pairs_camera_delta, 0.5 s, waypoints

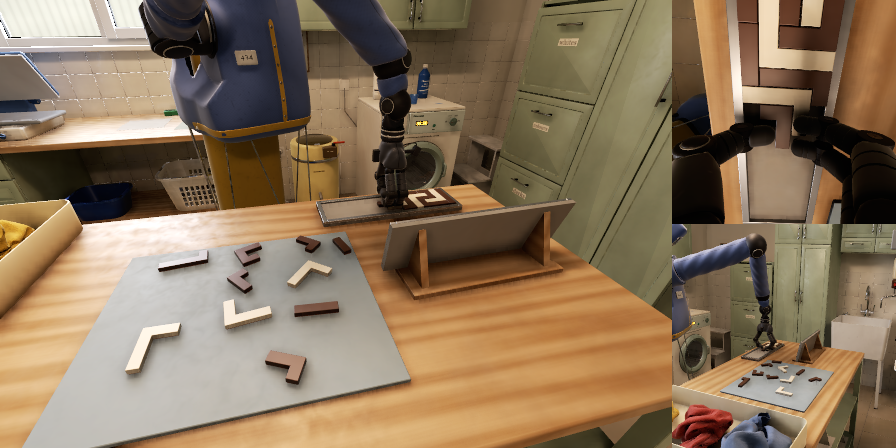R 147 -67 889, 1 86 51, 21 49 -84, 19, tips 0 -22 158, 15 20 160, -15 20 160. Camera 430, -1 -86 -52

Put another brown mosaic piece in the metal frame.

position x=-49 y=-2 z=-55 rotation rx=+0.0 ry=+5.2 rz=+3.0 grip=+1 thumb thumb_x=+0 thumb_y=+0 thumb_z=+0 index index_x=+0 index_y=+0 index_z=+0 middle middle_x=+0 middle_y=+0 middle_z=+0
